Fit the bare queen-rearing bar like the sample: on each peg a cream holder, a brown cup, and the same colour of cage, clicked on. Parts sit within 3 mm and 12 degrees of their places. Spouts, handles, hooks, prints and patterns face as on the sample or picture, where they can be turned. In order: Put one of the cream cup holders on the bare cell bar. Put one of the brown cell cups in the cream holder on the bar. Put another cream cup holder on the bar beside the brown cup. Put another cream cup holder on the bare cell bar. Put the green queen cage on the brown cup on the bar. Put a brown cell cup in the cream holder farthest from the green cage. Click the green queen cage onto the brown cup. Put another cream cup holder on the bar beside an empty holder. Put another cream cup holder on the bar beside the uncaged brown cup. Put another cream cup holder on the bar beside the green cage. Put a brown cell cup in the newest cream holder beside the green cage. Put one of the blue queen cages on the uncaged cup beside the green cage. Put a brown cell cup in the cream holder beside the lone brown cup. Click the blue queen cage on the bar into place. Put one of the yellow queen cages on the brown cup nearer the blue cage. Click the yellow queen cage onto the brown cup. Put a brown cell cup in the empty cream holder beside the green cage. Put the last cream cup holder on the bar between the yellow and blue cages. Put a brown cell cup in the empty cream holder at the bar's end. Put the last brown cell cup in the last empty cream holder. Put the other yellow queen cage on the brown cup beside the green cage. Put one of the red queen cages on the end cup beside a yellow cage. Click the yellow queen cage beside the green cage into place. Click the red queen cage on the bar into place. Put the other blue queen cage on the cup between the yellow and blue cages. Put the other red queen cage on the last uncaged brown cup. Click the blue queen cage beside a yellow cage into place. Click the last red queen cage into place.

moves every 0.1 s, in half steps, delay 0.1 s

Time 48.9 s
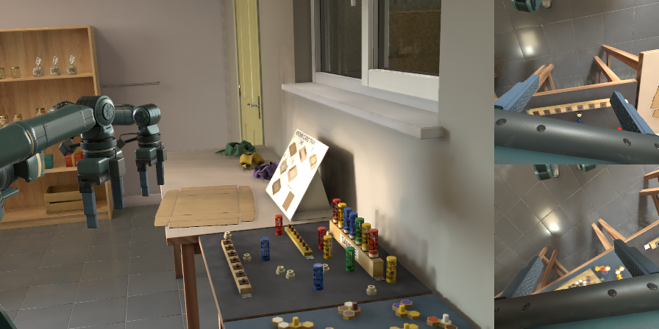C514 R426589520500600500520500598110e391545453 L428608638501600500520500598110e358558667

hold
B501501501
B504504503
B509508505
B514512507
B518516510
B522520513
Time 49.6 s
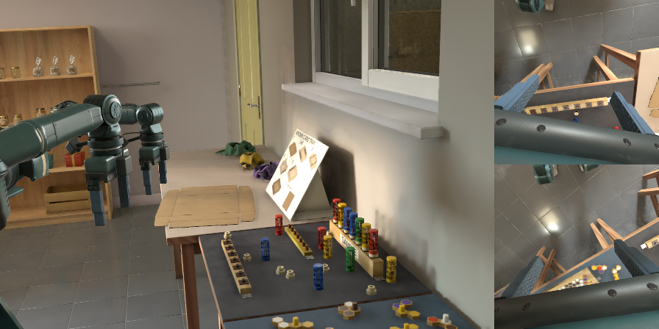C514 R430589523501600500519500598110e396545457 L430608642501600500519500598110e361558670

B526523515
B530526517
B533529519
B536532521
B537534522
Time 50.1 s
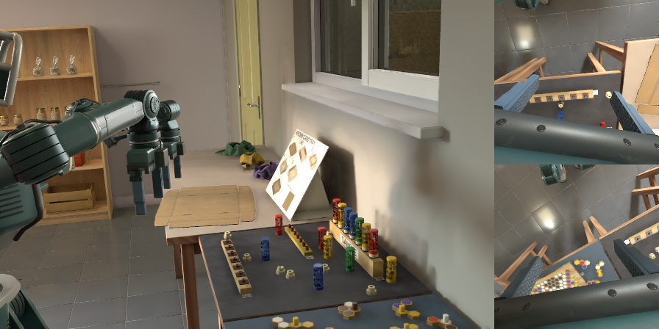C514 R445589537501600500514500599110e417545471 L439608656501600500514500599110e370558682

B540536523
B542538524
B542539525
B543539525
B544540526
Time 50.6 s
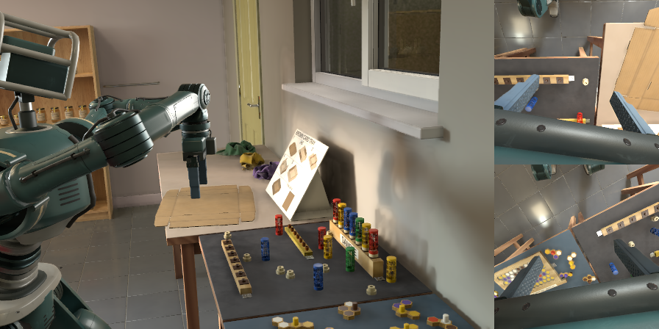C514 R472589566500600500504500600110e448545495 L455608683501600500504500600110e382558701

B544540526
B543539525
B542538524
B540536523
B538535523
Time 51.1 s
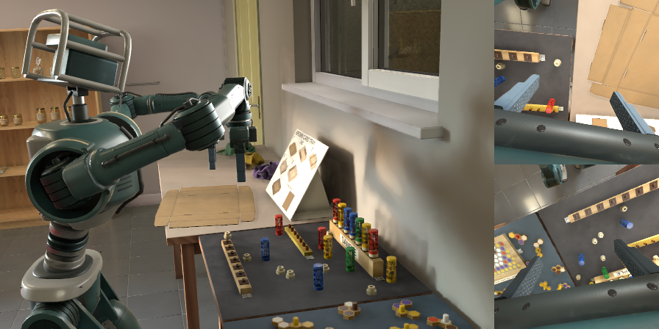C514 R495589597500600500495500600110e478545524 L467608712501600500495500600110e393558722

B536532521
B533530520
B530527518
B527524516
B523521513
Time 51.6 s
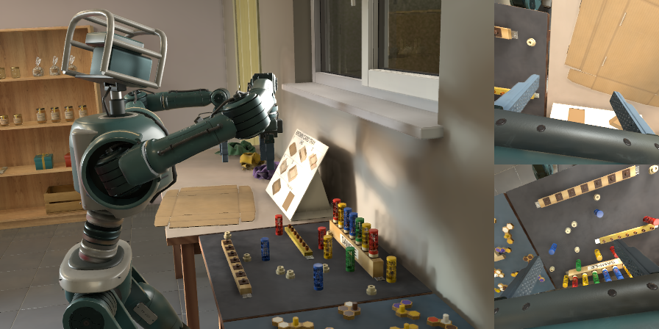C514 R512589623500600500487500599110e501545549 L475608736500600500487500599110e400558741

B519517511
B515513508
B511509506
B506505503
hold
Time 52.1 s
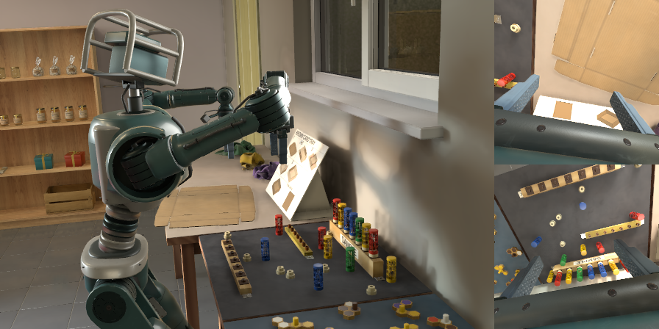C514 R519589636500600500483500599110e511545563 L478608748500600500483500599110e403558750

hold
hold
hold
hold
hold
L501504497
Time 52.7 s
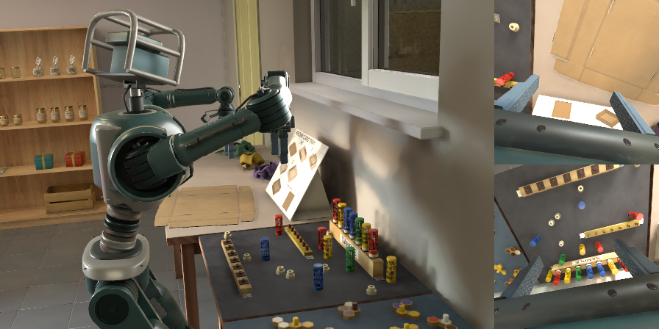C514 R520589638501600500483500599110e512545563 L479608749500600500483500599110e403558750

L504510491497498499500e502514504
L508518485493494499500e506524506
L510526476490492499500e508532507
L514532467488494499500e514538508
L522536456488494499500e524544510
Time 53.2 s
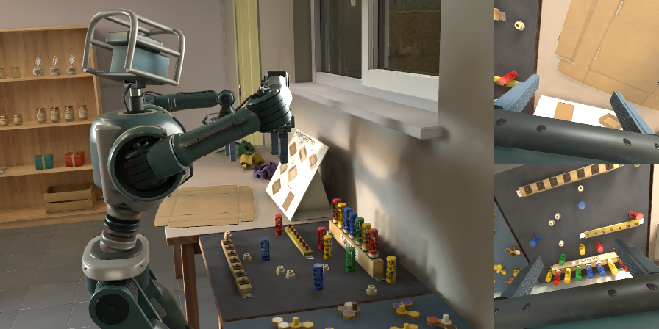C514 R520589638501600500483500599110e512545563 L480612745501600496479504598110e405562751

L529536445488494499500e530544509
L535536435487494500500
Re500502500 L538532427489496501500e551548506
L541526421491500500500e559542504
L543518415494502501500e569528501
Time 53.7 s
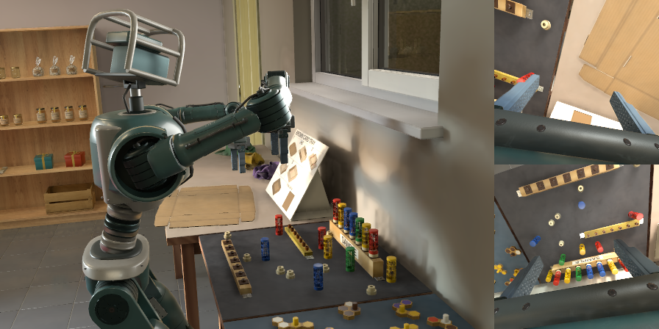C514 R520589637501600500483500599110e512545563 L487621732501599486474514596110e414575754

L540514415497504504500e576518497
L538506415503506501500e574510494
L530502422505506502500e570500491
L525498429509506500500e569486490
L523494442511504499500e567480484
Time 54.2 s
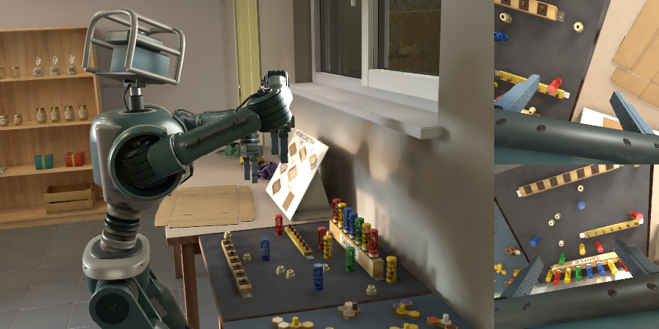C514 R520589638501600500483500599110e512544563 L498625708499599484478515596110e434579752

Re500496500 L519492451513504500500e558476485
Re500496500 L513494461513504500500e550472484
Re499502498 L509496470512502498500e540476485
L507494480511502499500e528480489
L504496486508502498500e520486491
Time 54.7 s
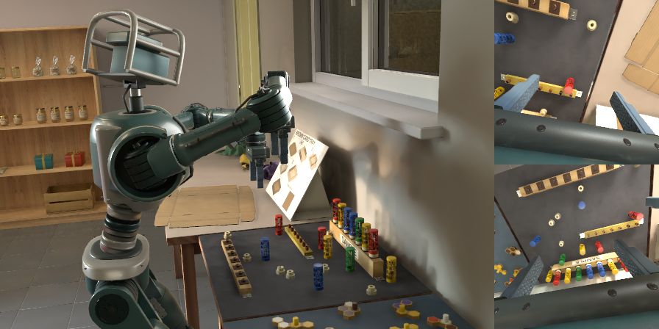C514 R520589637501600500483500599110e512545563 L503623695499600496481504598110e449573748

L503498494e511490494
hold
hold
hold
hold
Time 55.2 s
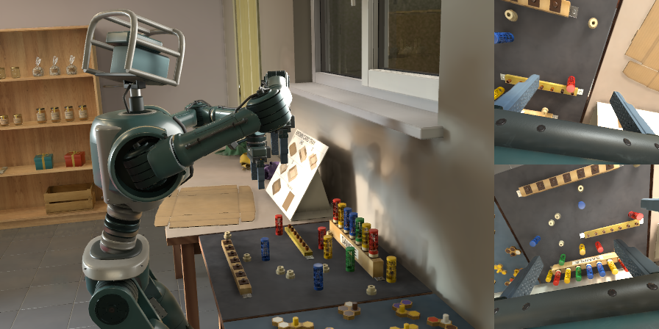C514 R520589638501600500483500599110e512545563 L504623693500600500482500598110e452571747

R501516493500502500460
R501534486500504500460
R504556478500506500460
R504572470500506500460
R503588464500508500460
